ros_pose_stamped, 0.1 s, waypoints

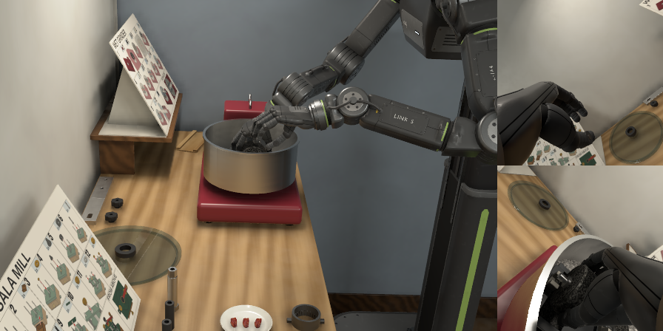R 508 78 168, 0 -6 -100, 100 6 0, 65, tips 12 1 105, 18 79 106, 3 79 106, -10 79 102, -23 75 91. L 501 311 303, 57 0 -82, -82 0 -57, 22, tips 12 -22 104, 18 -57 106, 3 -57 106, -11 -58 102, -23 -59 92. Base. Camera 590 1560 795, -4 -91 -40, -100 3 5
right_pose: {position: {x: 0.5083, y: 0.0781, z: 0.1680}, orientation: {x: 0.687, y: 0.727, z: -0.019, w: 0.021}}
right_gripper: {position: 0.0653}
right_thumb: {thumb_x: 0.0124, thumb_y: 0.0009, thumb_z: 0.1047}
right_index: {index_x: 0.0179, index_y: 0.0787, index_z: 0.1057}
right_middle: {middle_x: 0.0035, middle_y: 0.0790, middle_z: 0.1056}
right_ring: {ring_x: -0.0104, ring_y: 0.0791, ring_z: 0.1023}
right_little: {little_x: -0.0227, little_y: 0.0752, little_z: 0.0911}
left_pose: {position: {x: 0.5012, y: 0.3112, z: 0.3029}, orientation: {x: -0.674, y: 0.674, z: -0.212, w: 0.214}}
left_gripper: {position: 0.0224}
left_thumb: {thumb_x: 0.0125, thumb_y: -0.0218, thumb_z: 0.1042}
left_index: {index_x: 0.0182, index_y: -0.0566, index_z: 0.1056}
left_middle: {middle_x: 0.0028, middle_y: -0.0572, middle_z: 0.1056}
left_ring: {ring_x: -0.0107, ring_y: -0.0576, ring_z: 0.1025}
left_little: {little_x: -0.0229, little_y: -0.0591, little_z: 0.0919}
base: {forward: 0.0000, left: 0.0000, turn_left: 0.000}

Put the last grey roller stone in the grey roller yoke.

right_pose: {position: {x: 0.5084, y: 0.0781, z: 0.1576}, orientation: {x: 0.687, y: 0.727, z: -0.015, w: 0.014}}
right_gripper: {position: 0.0508}
right_thumb: {thumb_x: 0.0140, thumb_y: 0.0380, thumb_z: 0.0996}
right_index: {index_x: 0.0175, index_y: 0.0569, index_z: 0.1054}
right_middle: {middle_x: 0.0027, middle_y: 0.0680, middle_z: 0.1051}
right_ring: {ring_x: -0.0102, ring_y: 0.0743, ring_z: 0.1026}
right_little: {little_x: -0.0228, little_y: 0.0752, little_z: 0.0911}
left_pose: {position: {x: 0.5011, y: 0.3105, z: 0.3032}, orientation: {x: -0.676, y: 0.674, z: -0.211, w: 0.212}}
left_index: {index_x: 0.0181, index_y: -0.0563, index_z: 0.1055}
left_middle: {middle_x: 0.0029, middle_y: -0.0569, middle_z: 0.1055}
left_little: {little_x: -0.0235, little_y: -0.0592, little_z: 0.0919}
base: {forward: -0.0010, left: -0.0001, turn_left: 0.000}
